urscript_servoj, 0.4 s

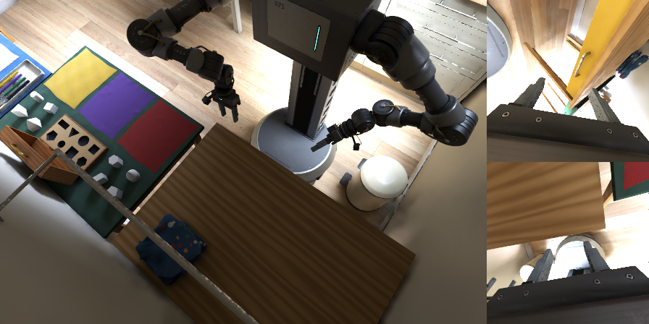R joints 82 26 -113 137 -67 -39 15, 357 -142 891, 20 21 -96, 0 -98 -21, 58. L joints -9 58 -86 127 45 -19 -52, 222 214 795, 64 -47 -61, 69 0 72, 83. Torso joints 798. Base. Camera 775 355 1949, -25 -28 -93, -61 79 -8
servoj([1.4313, 0.4619, -1.9734, 2.3878, -1.1661, -0.6809, 0.2586]) # right
rq_move(121) # right
servoj([-0.1587, 1.0173, -1.4934, 2.2189, 0.7905, -0.3344, -0.8994]) # left
rq_move(62) # left
set_torso([0.798])
set_base([0.000, 0.000, 0.0000])

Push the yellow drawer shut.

servoj([1.4321, 0.4604, -1.9744, 2.3898, -1.1678, -0.6822, 0.2628]) # right
rq_move(122) # right
servoj([-0.1695, 1.0245, -1.4953, 2.2263, 0.7986, -0.3279, -0.9059]) # left
rq_move(46) # left
set_base([0.000, 0.000, -0.0004])
